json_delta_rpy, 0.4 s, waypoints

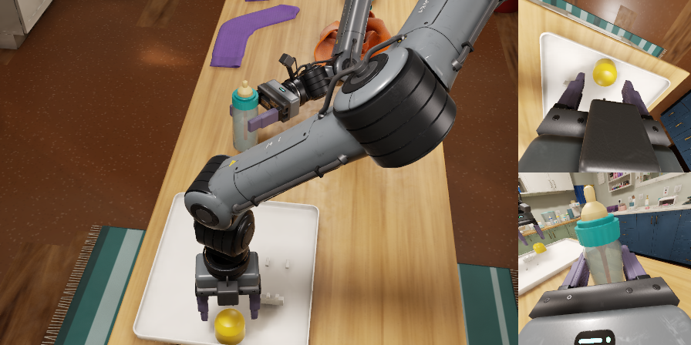R 402 15 85, 70 71 0, 71 -70 0, 56. L 354 499 74, 0 0 -100, 98 18 0, 70. Camera 235 1058 947, 9 -71 -70, -99 -13 0

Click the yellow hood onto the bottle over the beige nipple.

{"right": {"position": {"x": 0.1, "y": -0.1, "z": -0.1}, "rotation": {"roll": 0.1, "pitch": -0.1, "yaw": 0.0}, "grip": 0.54}, "left": {"position": {"x": 0.1, "y": 1.3, "z": -48.8}, "rotation": {"roll": 0.0, "pitch": 0.1, "yaw": 0.1}}}
